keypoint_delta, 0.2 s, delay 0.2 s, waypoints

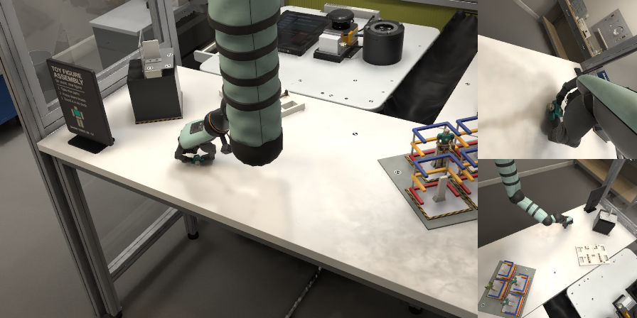R -183 844 1163, -4 94 34, -99 -7 8, 9, tips 15 28 108, 22 60 109, 5 44 74, -11 40 66, -27 38 59. Base. Camera 847, -5 59 81, 100 8 0

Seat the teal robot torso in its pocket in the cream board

R499500500493500500511501499t501506497i500495498m500500497r500500497l500500497 B500501500
